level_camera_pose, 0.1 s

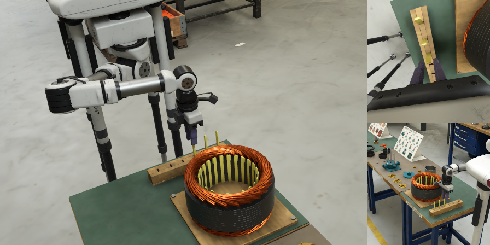R -61 809 1148, 0 100 0, 42 0 -91, 24. Base. Camera 1725, -6 54 84, 99 11 0
R485702537500600500542500409024 B500500500

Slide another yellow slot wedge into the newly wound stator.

R485703537500600500542500409024
